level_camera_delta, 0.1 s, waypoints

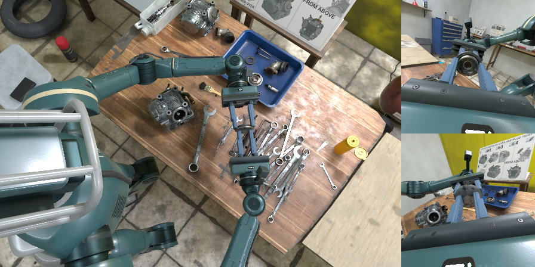R 148 889 291, -8 0 100, 100 -1 8, 24. L 146 889 324, 10 -4 -99, -100 0 -10, 43. Base. Camera 1098, 1 95 31, 100 -2 0

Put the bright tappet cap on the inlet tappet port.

R500500501500500500486 L500500499500500500543 B500500500
